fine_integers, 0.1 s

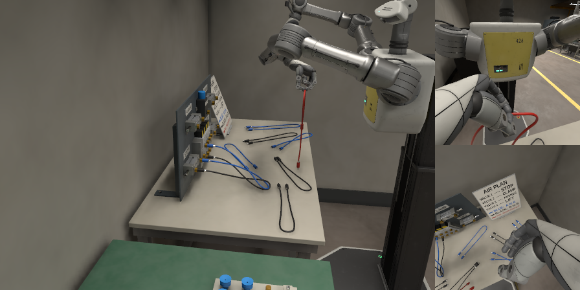R 464 -498 505, -13 74 -66, 60 -47 -64, 24, tips 15 30 134, 25 71 135, 6 70 135, -11 71 131. L 375 -71 371, -3 56 -82, 100 6 0, 0, tips 18 -40 123, 20 -54 123, 7 -49 67, -11 -46 60. Base. Camera 472 1555 759, 16 -91 -37, -99 -17 0
46383,-49828,50466,-21584,-8002,-1896,2375,1523,3050,13443,2474,7052,13512,639,7038,13507,-1121,7114,13138,37540,-7135,37089,-18186,-19239,-5615,0,1781,-3996,12333,2004,-5386,12349,721,-4897,6733,-1087,-4633,6029,0,0,0

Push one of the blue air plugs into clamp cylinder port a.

46395,-49774,50490,-21583,-8004,-1897,2382,1537,2991,13365,2479,7069,13516,638,7095,13524,-1123,7109,13141,37433,-7251,34993,-18220,-19284,-5586,0,2031,-5794,11584,2302,-3984,11450,717,-4907,6740,-1083,-4557,6083,-1,-1,-2
